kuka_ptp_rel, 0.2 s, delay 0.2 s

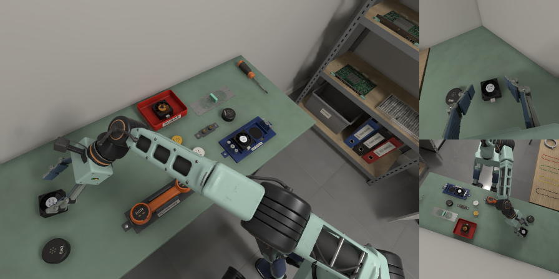R joints -31 56 -27 57 -103 -55 -87, 729 404 82, 30 71 -64, 92 -38 1, 82. Torso joints 252. Base. Camera 366 335 722, 27 -47 -84, -71 -68 15

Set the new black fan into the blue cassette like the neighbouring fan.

PTP_REL {A1 -0.01, A2 0.05, A3 -0.13, A4 -0.22, A5 -0.25, A6 -0.22, A7 0.19}
